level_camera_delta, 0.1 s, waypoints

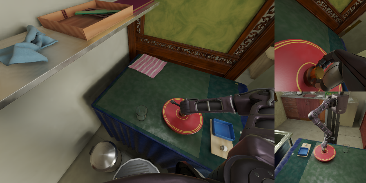R 310 627 328, 0 100 -1, 76 1 65, 25, tips 14 20 104, 20 57 105, 5 57 105, -8 34 51, -17 33 47. Base. Camera 724, 0 78 62, 100 0 0

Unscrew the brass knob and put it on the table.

R501500500501439500486t500514497i499493499m500493498r500500499l500500498 B500500500
